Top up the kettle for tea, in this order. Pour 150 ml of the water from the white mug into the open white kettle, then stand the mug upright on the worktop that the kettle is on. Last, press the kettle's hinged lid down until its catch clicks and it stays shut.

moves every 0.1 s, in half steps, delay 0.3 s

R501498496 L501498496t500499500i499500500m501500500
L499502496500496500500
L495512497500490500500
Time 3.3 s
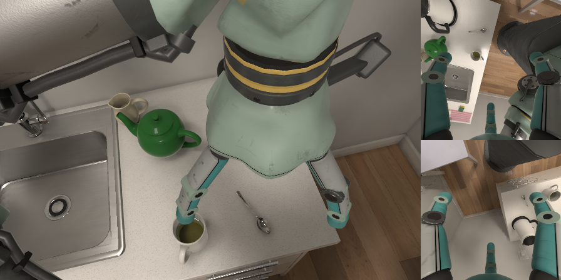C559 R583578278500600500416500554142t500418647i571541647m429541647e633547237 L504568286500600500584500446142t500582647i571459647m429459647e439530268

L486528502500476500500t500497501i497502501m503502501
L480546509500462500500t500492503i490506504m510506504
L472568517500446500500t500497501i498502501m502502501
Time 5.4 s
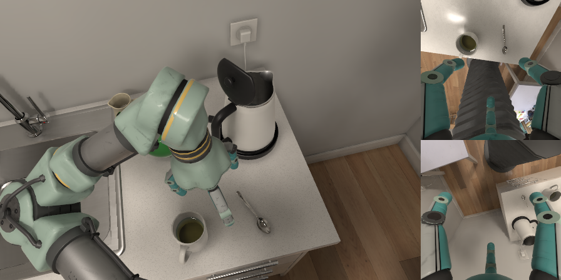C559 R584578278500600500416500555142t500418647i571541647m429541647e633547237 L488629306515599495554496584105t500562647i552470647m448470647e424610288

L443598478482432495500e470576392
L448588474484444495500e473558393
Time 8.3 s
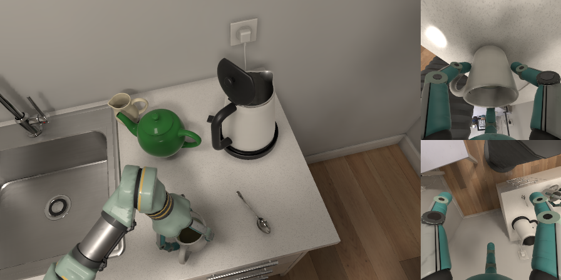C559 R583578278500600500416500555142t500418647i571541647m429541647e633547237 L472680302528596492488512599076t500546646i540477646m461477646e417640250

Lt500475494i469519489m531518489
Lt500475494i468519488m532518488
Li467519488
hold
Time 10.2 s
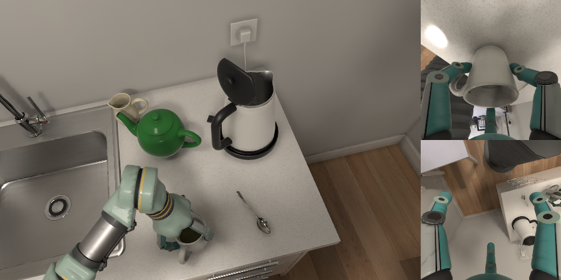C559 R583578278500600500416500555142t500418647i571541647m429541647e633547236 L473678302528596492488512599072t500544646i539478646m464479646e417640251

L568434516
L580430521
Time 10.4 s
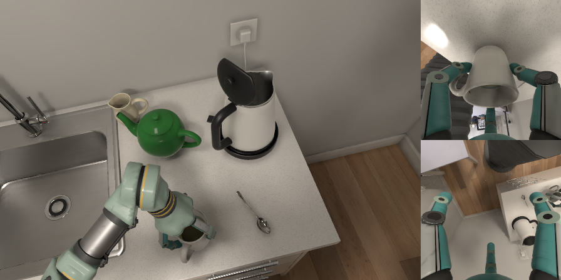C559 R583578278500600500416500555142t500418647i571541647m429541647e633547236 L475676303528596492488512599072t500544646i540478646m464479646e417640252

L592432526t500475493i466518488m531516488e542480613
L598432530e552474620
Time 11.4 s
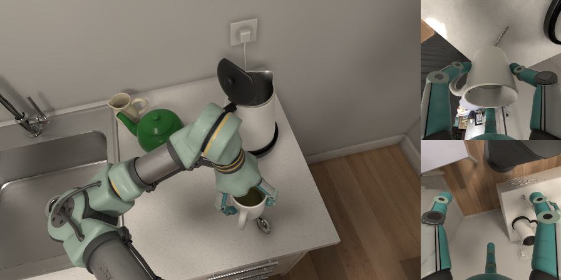C559 R583578278500600500416500555142t500418647i571541647m429541647e633547236 L508653314526596493492510599072t500544646i540478646m464478646e432625292

L581436552515548508500
L586430559517558514500
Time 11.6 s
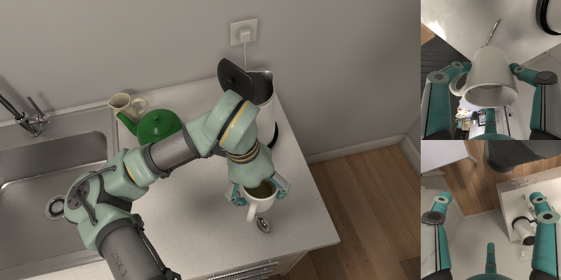C559 R583578278500600500416500555142t500418647i571541647m429541647e633547236 L514649317524597493499508600072t500544646i540478646m464478646e438623299

L582426566516564516500
L579424570516568518500e609386560
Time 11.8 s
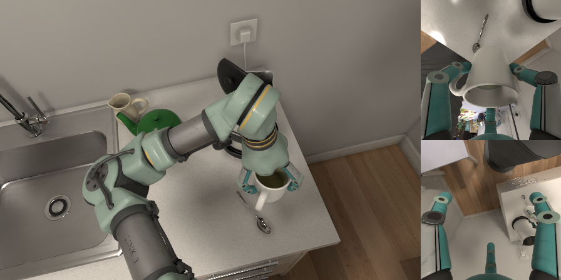C559 R583578278500600500416500555142t500418647i571541647m429541647e633547236 L523644323520598494514504599072t500544646i540478646m464478646e451618310

Re497502503 L568424577515568520500e597368543
L557424583515568522500e596362531
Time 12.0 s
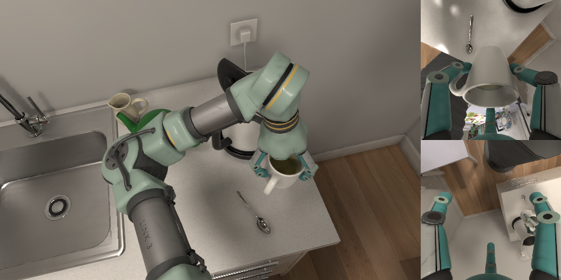C559 R583578278500600500416500555142t500418647i571541647m429541647e633547236 L530639329514599494532501595072t500544646i540478646m464478646e460611316

L543426591514568525500e596370518
L530430595512566525500e592382507
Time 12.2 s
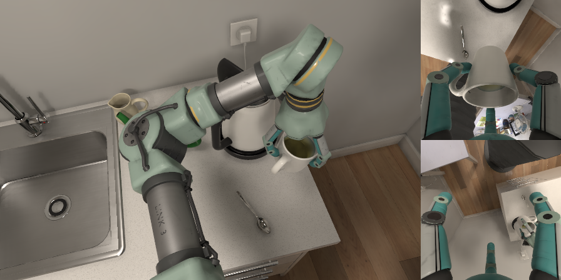C559 R584578278500600500416500555142t500418647i571541647m429541647e633547236 L534634334509599495546500589072t500544646i540478646m464478646e465606319

L513438601510566526500e587394498
L497444604510564526500e584406492
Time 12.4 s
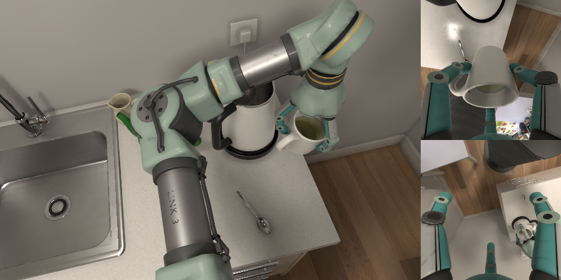C559 R583578278500600500416500555142t500418647i571541647m429541647e633547237 L540627343499600499567501574072t500544646i539477646m464478646e476588322

L478450603508558527500e572430490
L464460599510550526500
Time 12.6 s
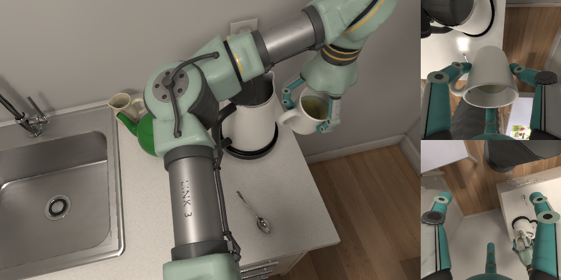C559 R583578278500600500416500554142t500418647i571541647m429541647e633547237 L541622352492600502580506560072t500544646i539477646m464478646e484579322

L452472593509540522500
L445482586510532520500i465517487
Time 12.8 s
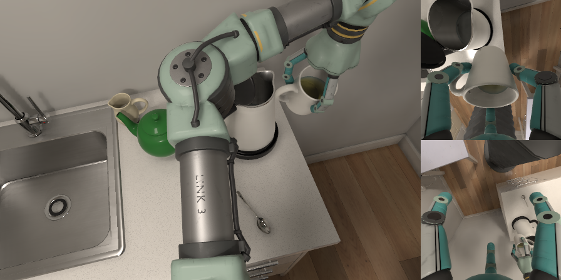C559 R583578278500600500416500555142t500418647i571541647m429541647e633547237 L540619360486599505587510548072t500544646i539478646m464478646e487575322

L446490574509522514500
L448494561510514512500
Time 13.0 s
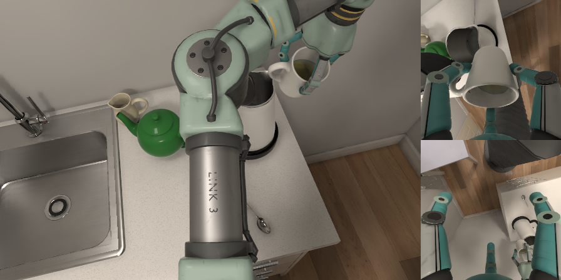C559 R583578278500600500416500555142t500418647i571541647m429541647e633547237 L536616371479597511593517533072t500544646i539478646m464478646e493569321

L457496543
L465498530508502504500
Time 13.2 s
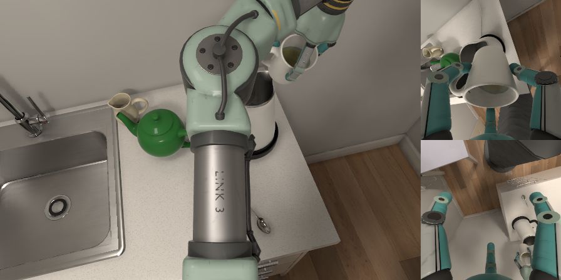C559 R583578278500600500416500555142t500418647i571541647m429541647e633547237 L531615378475596515594521526072t500544646i539477646m464478646e495568321

L478498517507500502500
L486498509
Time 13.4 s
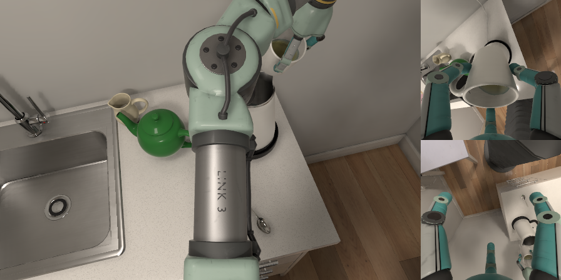C559 R583578278500600500416500555142t500418647i571541647m429541647e633547237 L526615383473595517594522524072t500544646i539477646m463478646e494569321

hold
hold
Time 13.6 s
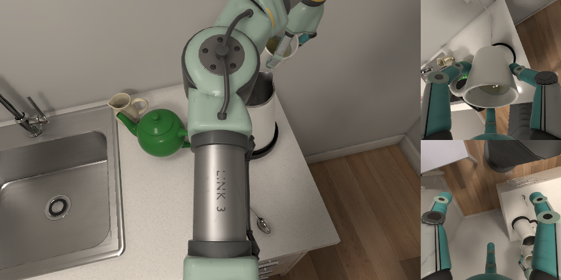C559 R583578278500600500416500555142t500418647i571541647m429541647e633547237 L524616385473594518594523524072t500544646i539477646m463478646e494569321

hold
L500494494501500502500
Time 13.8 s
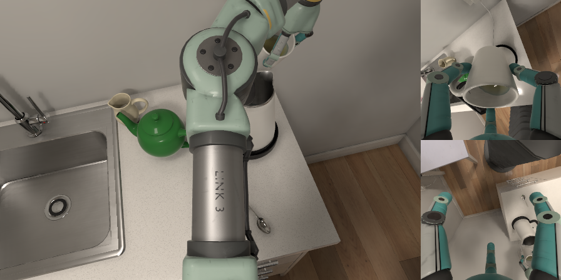C559 R583578278500600500416500555142t500418647i571541647m429541647e633547237 L523616387472594520594523525072t500544646i539477646m463478646e493569321

hold
hold
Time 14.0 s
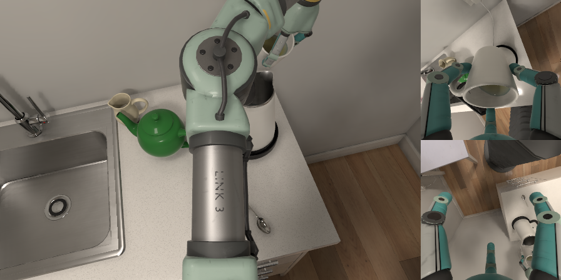C559 R583578278500600500416500555142t500418647i571541647m429541647e633547237 L523616387472594520594523525072t500544646i539477646m463478646e493569321

hold
hold
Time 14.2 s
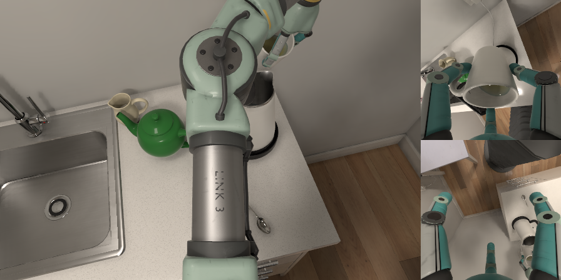C559 R583578278500600500416500555142t500418647i571541647m429541647e633547237 L523616387472594520594523525072t500544646i539477646m463478646e494569321

hold
hold
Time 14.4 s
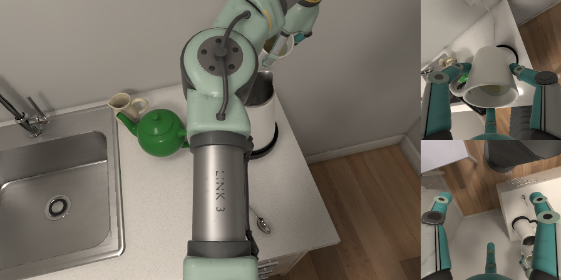C559 R583578278500600500416500555142t500418647i571541647m429541647e633547237 L523616387472594520594523525072t500544646i539477646m463478646e494569321

hold
hold
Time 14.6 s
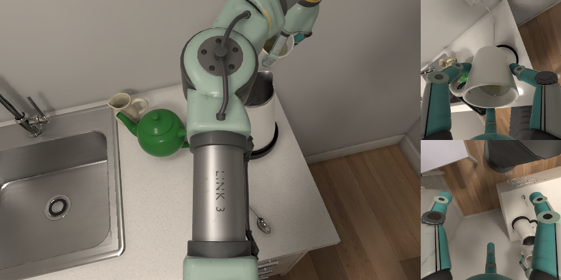C559 R583578278500600500416500555142t500418647i571541647m429541647e633547237 L523616387472594520594523525072t500544646i539477646m463478646e494569321

hold
L497494497
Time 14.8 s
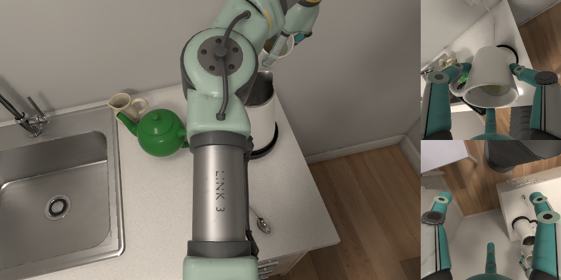C559 R583578278500600500416500555142t500418647i571541647m429541647e633547237 L523616387472594520594523525072t500544646i539477646m463478646e494569321

L492496500503500501500i466519487m532515487
L483498507
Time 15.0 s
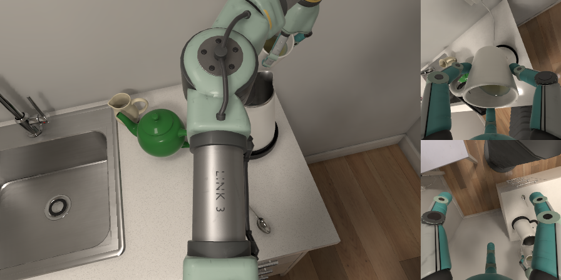C559 R583578278500600500416500555142t500418647i571541647m429541647e633547237 L523616387472594520594523525072t500544646i539477646m463478646e494569321

L475502512505500503500
L466504519507500502500
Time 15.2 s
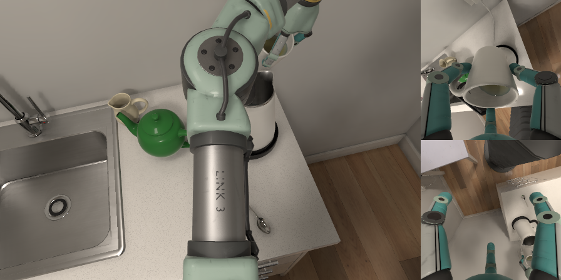C559 R583578278500600500416500555142t500418647i571541647m429541647e633547237 L523616387472594520594523525072t500544646i539477646m464478646e494569321

L461506523507500502500
L461506523507500502500
